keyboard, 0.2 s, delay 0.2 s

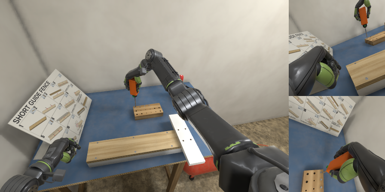R -63 449 622, -2 100 0, -95 -2 30, 35, tips 15 22 124, 21 71 125, 4 71 125, -12 70 121, -28 67 110. L -285 539 310, 28 83 48, 16 46 -88, 0, tips 21 -44 80, 17 -48 124, 6 -44 75, -10 -40 66, -22 -38 59. Base. Camera 1447, 0 63 78, 100 0 0

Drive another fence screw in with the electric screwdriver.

R> r1 x15
